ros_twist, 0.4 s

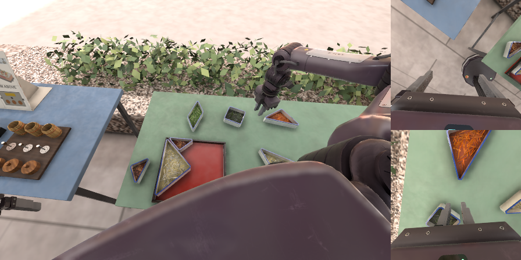R 414 -511 95, -1 0 -100, -100 9 1, 24. L 327 392 234, 0 0 -100, 0 -100 0, 110. Base. Head -25 58. Camera 115 -29 677, 48 -22 -85, -42 -91 0

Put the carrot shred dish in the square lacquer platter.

right_twist: {linear: {x: -0.026, y: -0.220, z: -0.017}, angular: {x: 0.00, y: 0.00, z: 0.25}}
right_gripper: {position: 0.024}
left_twist: {linear: {x: 0.000, y: -0.001, z: 0.000}, angular: {x: 0.00, y: 0.00, z: 0.00}}
left_gripper: {position: 0.110}
cmd_vel: {linear: {x: 0.000, y: 0.000}, angular: {z: 0.000}}
head: {pan: 0.00, tilt: 0.00}
